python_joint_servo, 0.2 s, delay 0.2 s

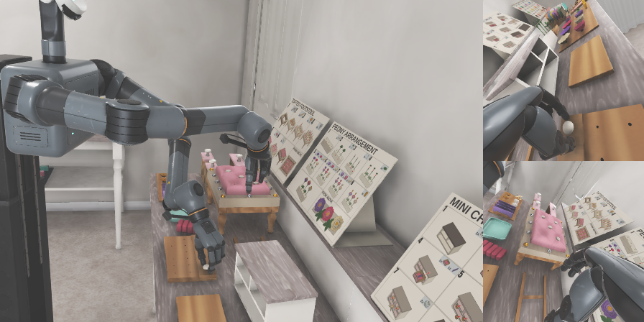R joints 81 39 -74 75 108 -54 -31, 652 12 276, -1 0 -100, 23 97 0, 76, tips 17 1 124, 28 93 125, 6 93 125, -13 40 66. L joints 63 24 -100 83 23 -38 66, 541 -92 38, 7 7 -100, -72 69 0, 16, tips 16 -24 124, 25 -69 125, 6 -44 75, -13 -40 66. Torso joints 745. Base. Camera 677 -1238 759, -5 95 -32, 99 8 8
right.servo_j([1.409, 0.679, -1.289, 1.314, 1.877, -0.937, -0.549])
right.gripper.move(0.076)
right.move_thumb(0.017, 0.001, 0.124)
right.move_index(0.028, 0.093, 0.125)
right.move_middle(0.006, 0.093, 0.125)
right.move_ring(-0.013, 0.040, 0.066)
left.servo_j([1.091, 0.426, -1.739, 1.450, 0.399, -0.661, 1.145])
left.gripper.move(0.016)
left.move_thumb(0.016, -0.024, 0.124)
left.move_index(0.025, -0.069, 0.125)
left.move_middle(0.006, -0.044, 0.075)
left.move_ring(-0.013, -0.040, 0.066)
torso.move(0.745)
base.move(0.000, 0.000, 0.000)

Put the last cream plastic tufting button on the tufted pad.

right.move_thumb(0.018, 0.001, 0.124)
left.gripper.move(0.004)
left.move_thumb(0.017, -0.033, 0.124)
left.move_index(0.025, -0.063, 0.125)
